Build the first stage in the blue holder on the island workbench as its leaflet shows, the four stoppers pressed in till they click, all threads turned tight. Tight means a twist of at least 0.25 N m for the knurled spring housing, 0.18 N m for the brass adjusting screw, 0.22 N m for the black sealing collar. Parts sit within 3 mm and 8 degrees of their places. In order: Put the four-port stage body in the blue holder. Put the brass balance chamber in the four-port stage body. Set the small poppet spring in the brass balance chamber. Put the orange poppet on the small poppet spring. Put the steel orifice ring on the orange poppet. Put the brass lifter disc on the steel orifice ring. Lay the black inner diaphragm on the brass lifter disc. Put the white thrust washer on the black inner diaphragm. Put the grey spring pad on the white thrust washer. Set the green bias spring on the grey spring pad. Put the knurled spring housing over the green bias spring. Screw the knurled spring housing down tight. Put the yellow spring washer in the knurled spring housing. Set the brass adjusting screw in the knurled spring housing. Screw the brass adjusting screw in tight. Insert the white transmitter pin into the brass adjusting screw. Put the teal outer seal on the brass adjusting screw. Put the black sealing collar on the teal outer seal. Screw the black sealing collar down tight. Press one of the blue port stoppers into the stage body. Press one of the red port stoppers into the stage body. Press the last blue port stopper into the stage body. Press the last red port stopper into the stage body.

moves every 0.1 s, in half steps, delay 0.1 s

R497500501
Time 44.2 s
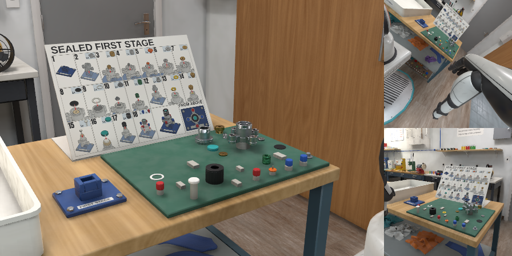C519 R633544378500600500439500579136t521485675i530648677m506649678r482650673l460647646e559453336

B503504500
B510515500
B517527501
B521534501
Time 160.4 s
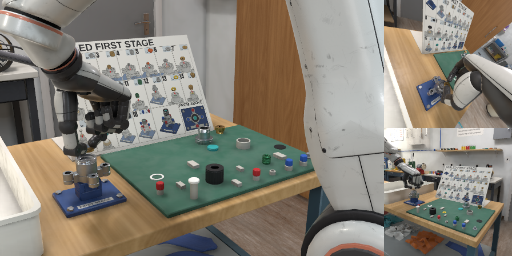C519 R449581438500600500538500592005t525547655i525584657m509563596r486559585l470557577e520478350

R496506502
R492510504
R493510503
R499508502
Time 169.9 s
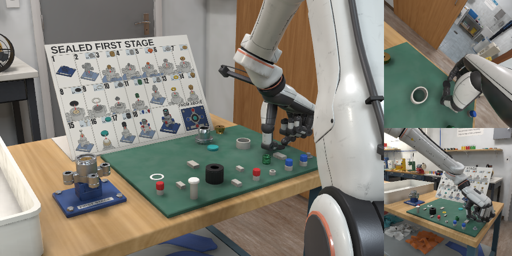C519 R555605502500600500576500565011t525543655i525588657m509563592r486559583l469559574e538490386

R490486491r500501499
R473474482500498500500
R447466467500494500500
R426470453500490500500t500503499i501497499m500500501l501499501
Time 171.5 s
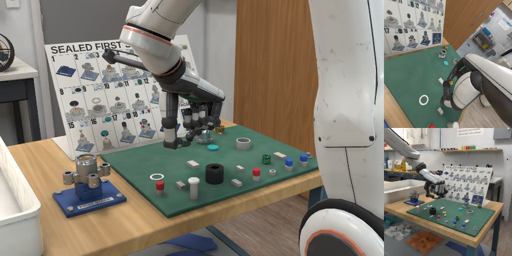C519 R492587464501600501555498583011t524543655i525587657m509563592r486559582l469558575e528477355

R410480444498488503500
R407478445499486502500
R407476442497486501500
R407478442496488502500
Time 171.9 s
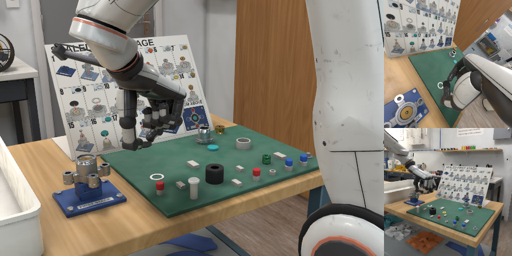C519 R472583451501600501547498588011t524543655i525587657m509563592r486559582l469558575e526477351

R410482444498488503500
R415486447499488502500
R435496461497492501500
R459508475496494502500
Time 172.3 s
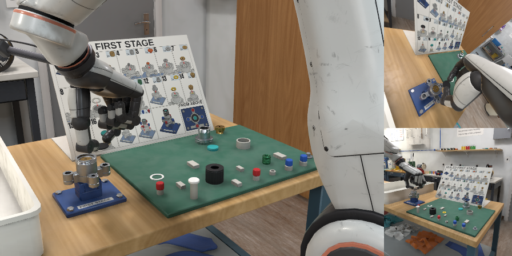C519 R453580440501600502540498592011t524543655i525587657m509563592r486559582l469558575e522477349

R479510488
hold
Rt501504498i501496498r500501499
Rt500503499i500497499m500500501r500500501l501500501
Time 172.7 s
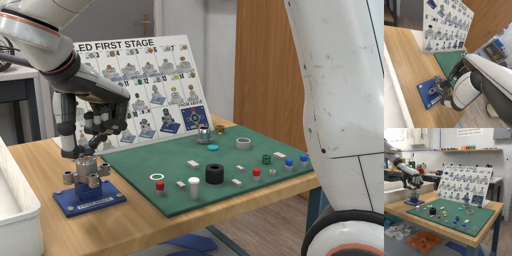C519 R449581438500600500538500592011t524543655i525587657m509563592r486560582l469558575e519478350

Rm500500502r500500502l501500502
Rm500500503r500499503
Rt500503498l501499502
hold
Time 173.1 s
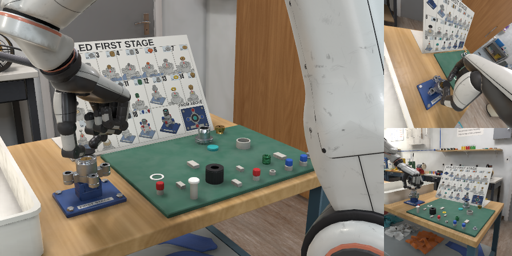C519 R449581438500600500538500592011t524543655i525587657m509563595r486559585l470558576e520478350

hold
Rm500499501
hold
R504498501
hold
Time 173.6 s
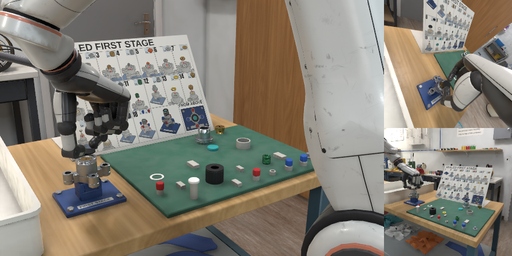C519 R449581438500600500538500592010t524543655i525587657m509562596r486559585l470557577e520478350

hold
hold
R498504503
R493508507
R494510506
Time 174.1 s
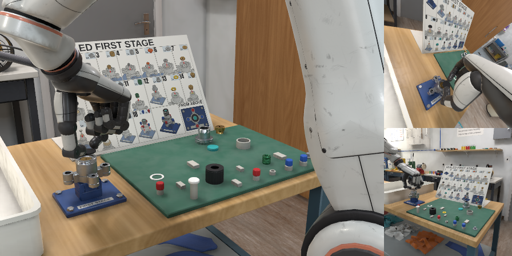C519 R449582438500600500538500592010t524543655i525587657m509562596r486559585l470557577e519478350

R499508502
R501506498
R503506499
R502504501
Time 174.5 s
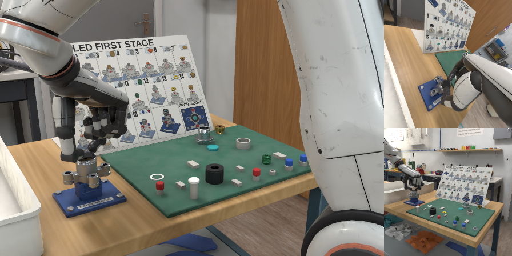C519 R448584439500600500538500592010t524543655i525587657m509562596r486559585l470557577e518479351

hold
hold
hold
Rt500502499i500498499
Rt500499500i500499500
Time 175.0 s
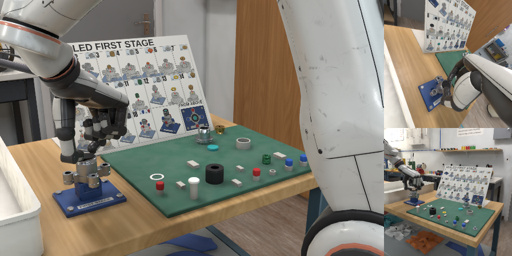C519 R447584439500600500538500592010t524543655i525587657m509562596r486559585l470557577e518479351

Ri500501500
Rt500498500i500502500
Rt500497500i500504500
Rt500497500i499504500
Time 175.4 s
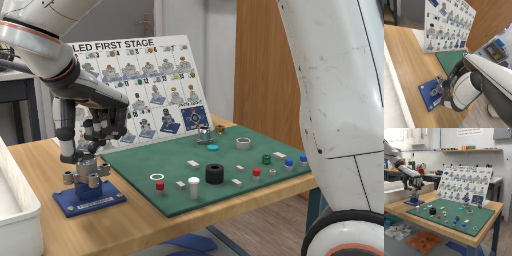C519 R447585439500600500538500592012t524541655i525588656m509562596r486559585l470557577e518479351

Rt500495500i499509500m500500504r500500503l500499502
Rt500497500i498509501m500500506l500500504
Ri499506500m500500507r499501504l500500504
Ri500501500m500500505r500500503l500500502
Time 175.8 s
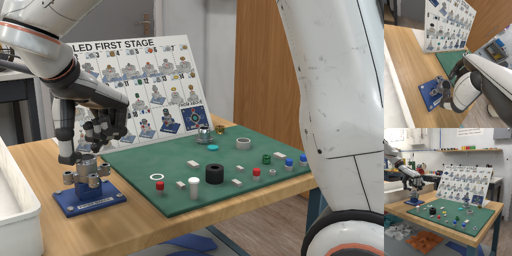C519 R447585439500600500538500592022t524537655i524598657m509562602r486559589l469557581e518479351

R503492499t500501500i500498500r500500503l500500502
R504478498l500500502
R507470497m500500501r500499502
R513470495l501499502
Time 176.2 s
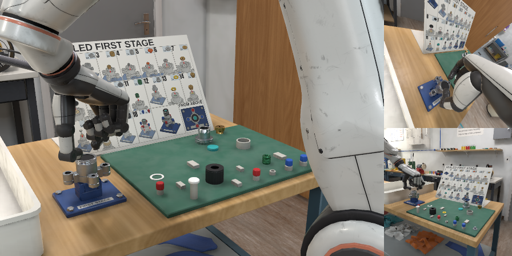C519 R448582439500600500538500592020t524537655i524596657m509562605r486559591l469556583e518479351

R514480493r500499502
Rr500499502
Rr500499501
hold
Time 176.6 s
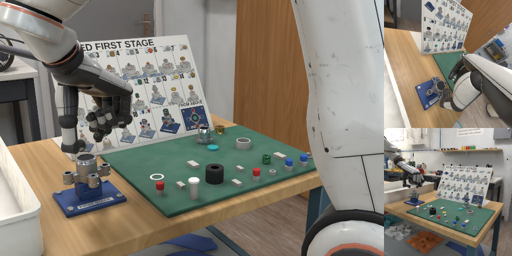C519 R450579438500600500538500592020t524538655i524596657m509562605r486557594l470555585e521477349

hold
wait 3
R511494505
R524492511
R544506525
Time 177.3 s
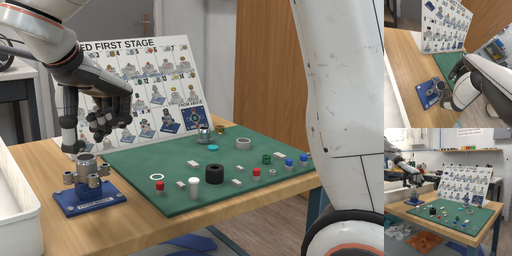C519 R450578438500600500538500592020t524538655i524596657m509562605r486557594l470555585e521477349

R560526533500502500500
R568540539
R571544541
R573546542
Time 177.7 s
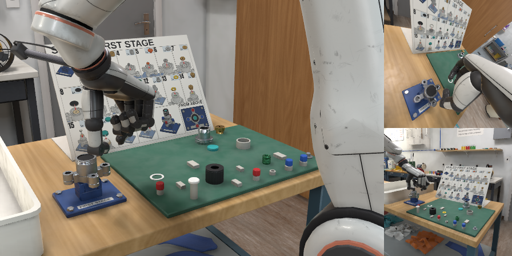C519 R461583445500600499539501592020t524538655i524596657m509562605r486557594l470555585e524477350

R571548541503502499500
R568548539
R560546533
R540540522
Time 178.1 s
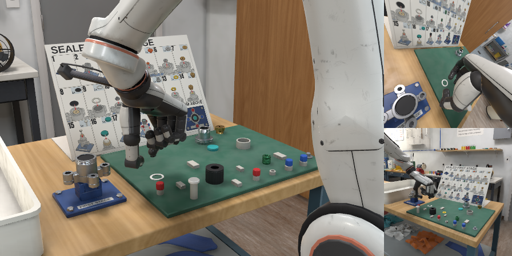C519 R478595455500600499539501592020t524538655i524596657m509562605r486557594l470555585e526477354

R524532514
R511516505
hold
R501498498
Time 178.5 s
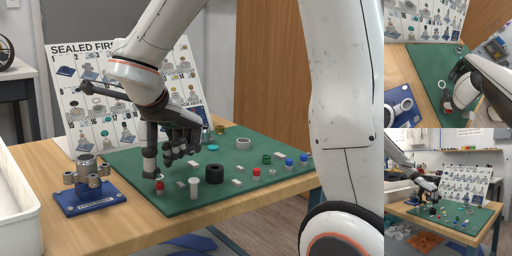C519 R482601458500600499539501592020t524538655i524596657m509562605r486557594l470555585e525478356

hold
hold
hold
R492508504
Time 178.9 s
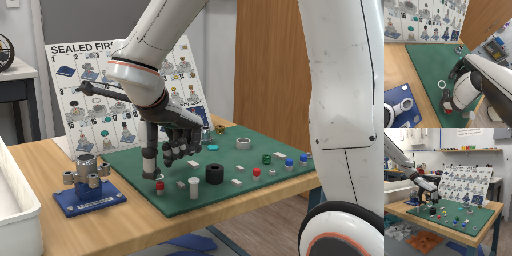C519 R482601458500600500540500592020t524538655i524596657m509562605r486557594l470555585e525478356

R484516509
R487520505
R497516501
R501510498
